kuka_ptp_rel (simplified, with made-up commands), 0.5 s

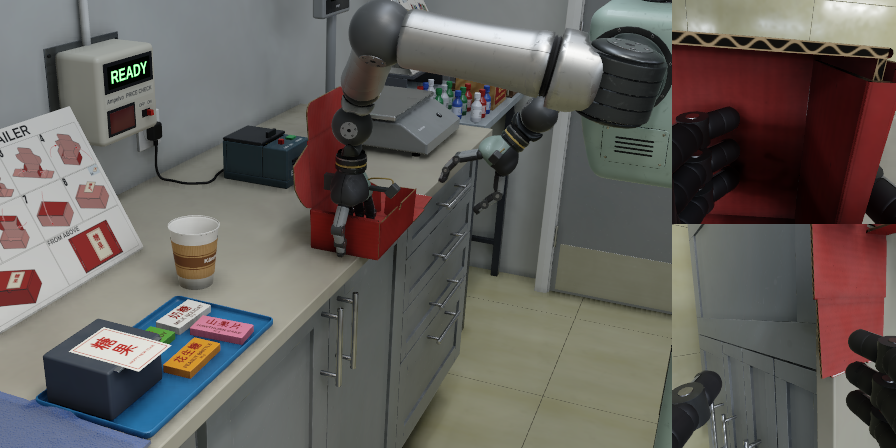R joints 80 87 -119 138 -14 -35 99, 429 -274 940, 59 24 -77, 78 6 62, 83, tips 0 -52 145, 23 50 146, 0 49 147, -23 51 146. L joints 100 11 -124 85 -58 12 77, 552 59 920, 0 -1 -100, -4 100 -1, 59, tips 0 39 145, 23 -37 147, 0 -37 147, -23 -38 147. Torso joints 808. Base. Camera -88 1514 1598, 39 -84 -37, -90 -43 2

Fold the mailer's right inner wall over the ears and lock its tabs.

R: GRIP(86.3)
R: SET_thumb({thumb_x 0.0, thumb_y -1.1, thumb_z 0.1})
R: SET_index({index_x 0.0, index_y 1.4, index_z 0.0})
R: SET_middle({middle_x 0.0, middle_y 1.7, middle_z 0.0})
R: SET_ring({ring_x 0.0, ring_y -22.8, ring_z -1.1})
L: GRIP(63.3)
